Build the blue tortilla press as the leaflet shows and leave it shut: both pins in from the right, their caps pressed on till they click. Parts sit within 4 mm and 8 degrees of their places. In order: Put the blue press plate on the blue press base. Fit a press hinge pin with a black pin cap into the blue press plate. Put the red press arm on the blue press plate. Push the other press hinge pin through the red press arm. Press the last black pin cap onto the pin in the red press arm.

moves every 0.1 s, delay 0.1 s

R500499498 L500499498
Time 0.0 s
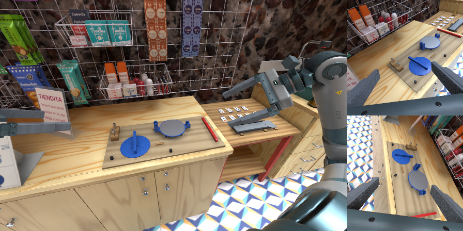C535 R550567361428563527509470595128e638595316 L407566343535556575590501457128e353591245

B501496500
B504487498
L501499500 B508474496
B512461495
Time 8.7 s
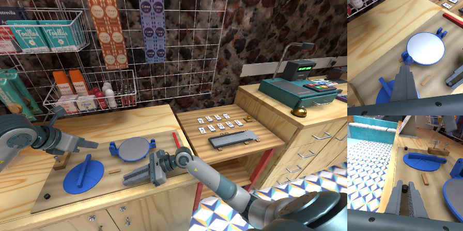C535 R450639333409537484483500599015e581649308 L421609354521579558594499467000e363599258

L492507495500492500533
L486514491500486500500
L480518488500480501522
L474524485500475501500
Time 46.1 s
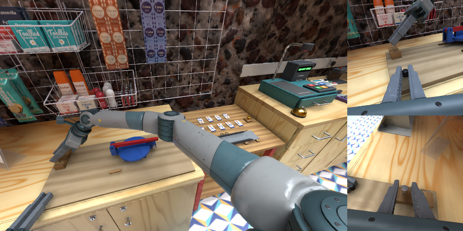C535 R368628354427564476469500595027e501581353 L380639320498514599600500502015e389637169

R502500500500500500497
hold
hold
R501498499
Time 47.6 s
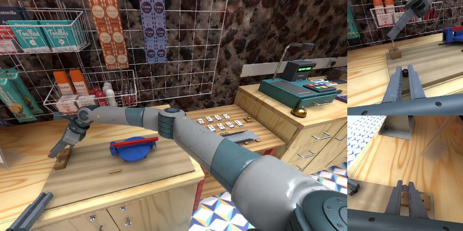C535 R368620354427564476468499595015e502577354 L380639320498514599600500502015e389637169

R518484502510490504500
R530494502516484508500
R541501502520479511500 L502497500
R550507500524477513500e552518518 L502489501499500500500
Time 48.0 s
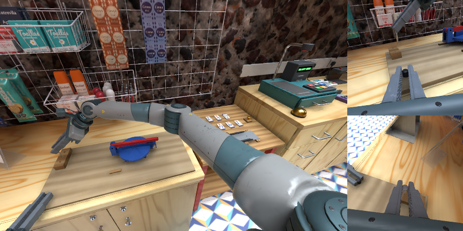C535 R377617355426563475454480586015e511577359 L381639320498514599600500502015e389637169

R554511498526476512500e555516516 L503480503496501499500
R555514494529478510500 L507476513490505495500
R554515492531480508500 L511478525484508492500
R547514491530484505500 L515483535479511490500e450478561
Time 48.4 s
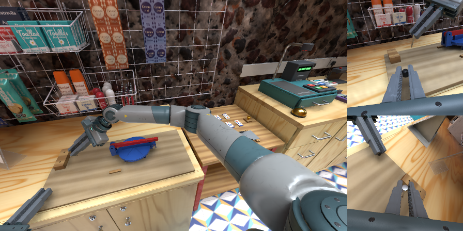C535 R395621354424561477439447559015e531581365 L382633324503523597600495498015e381635175

R541513491527487502500 L518487539477512489500e453478572
R536511491526490500500 L520489541477512489500e459476579
R534510491526493498500 L521490542477511489500
R532508490526496497500 L521490543476510490500
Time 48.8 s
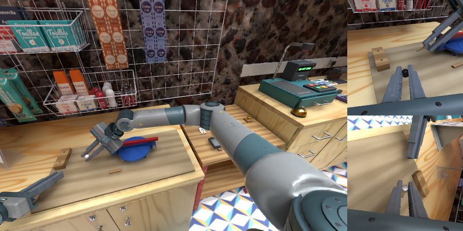C535 R408626351426566488434431530015e543578367 L388629338520547586597480488015e367627201

R531507490527498496500 L523490545474509490500
R531506491529500495500 L526491548472508490500
R531504492531501493500 L529491550470507491500
R530501495532503491500 L532491551468506491500
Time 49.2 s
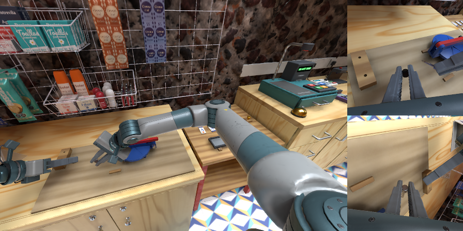C535 R419629347430571511429429504015e546577368 L396627355536568564592463488015e364617236

R529499497532505490500 L534491550467505492500
R526496500529505490500 L536492545467503493500
R522495502525505490500 L536493539469502495500
R519495503520505490500 L537494532470500496500
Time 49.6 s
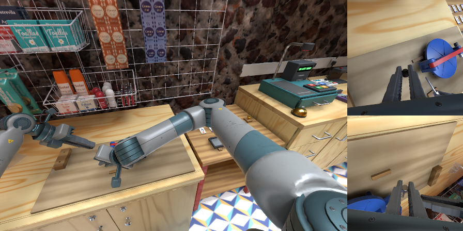C535 R428628347439569540422440484015e539574367 L408625372547583531587451500015e374600272

R515496503515504492500 L540496525472499497500
R511496503511503494500 L541498518474499497500
R507498502506502496500 L535500509480499498500
L526500503486499498500
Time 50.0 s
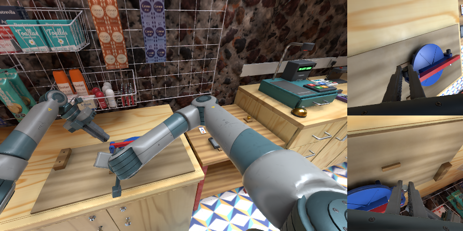C535 R432627348447567552416449479014e533572366 L422624379550586503585450517015e391584294

L514500500
hold
hold
hold
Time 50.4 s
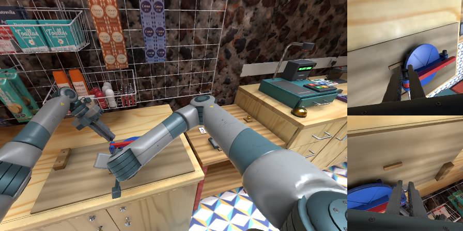C535 R432627348447567553416450479015e532572366 L425624380551586498584450520015e396581297

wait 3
R500499499
hold
hold
R499499501 L501498494
R498499503501500500500 L502498490
R498498504 L502498488
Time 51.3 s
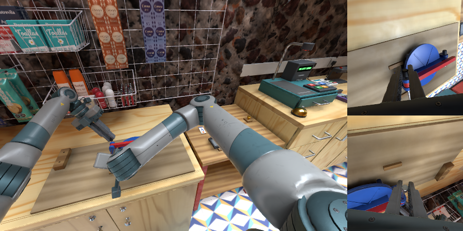C535 R432627349447567553416450479015e532572366 L425624378551586498584450520015e394583296

R498498504 L501499489
R499499505 L501499492
R499499506
R499499506 L501499498500501500500
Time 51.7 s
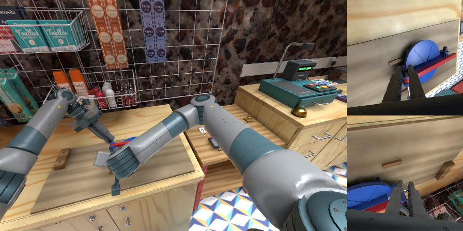C535 R431627350447567553416450479015e533571366 L426624376551586499584450520015e392585294

R499499508
R498499510
R498499513
R497499516 L502499496
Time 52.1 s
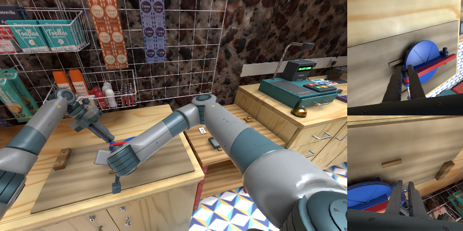C535 R431627351447567551416450478015e534571367 L425624377551586500584450519015e392585294

R497498519
R497498520
R497498521
R496498521
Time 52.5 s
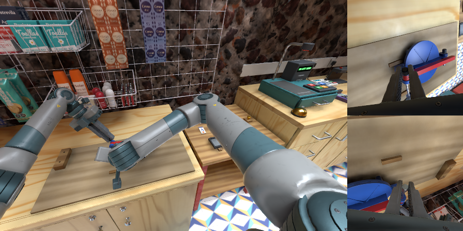C535 R430627355447568551416450478015e536570367 L425623378551586501584450520015e392584294

R496499521 L503504493
R496500513501501501500
R498499509 L503504497
L502504500
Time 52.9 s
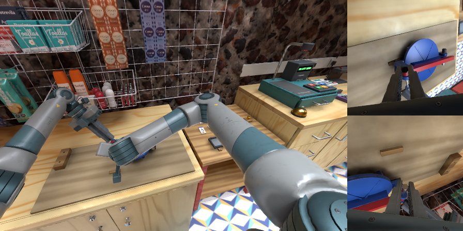C535 R429627361448566553416450480015e536570367 L425623377551586499584450520015e392584294

L501504504
L500504509
L499504511
L500506509
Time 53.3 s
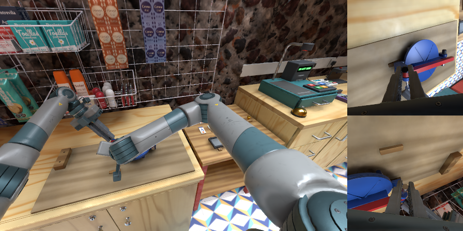C535 R429627362448566553416450480015e537570367 L425623379552586497584450520015e395581297

R500499500 L503506506
L504508503
L505510502
hold
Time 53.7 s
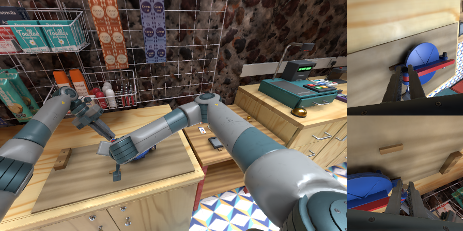C535 R429627362448567554416450480015e537570368 L425624381552585497584449519015e397579299

hold
L505510501
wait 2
L502503500500500501500
L499498499501500500500
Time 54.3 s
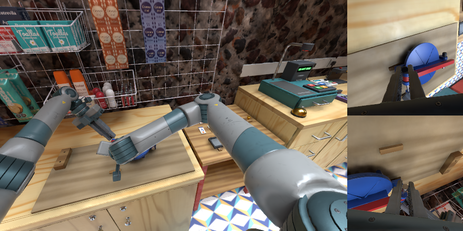C535 R429627362448566554416450480015e537570368 L425624382552585497584449519015e398579300

L499496502504497502500e494509494
L500495504508495503500
L502497503507495502500
L503502500
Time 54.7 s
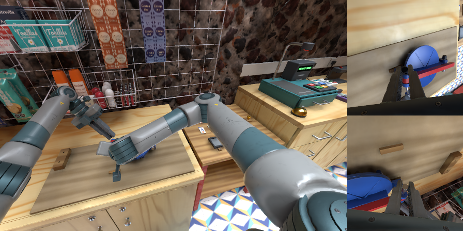C535 R429627361447566553416450480015e537570367 L425623382549587505585451520015e394583296

L506508499
L508511500
L509512500
L509513500
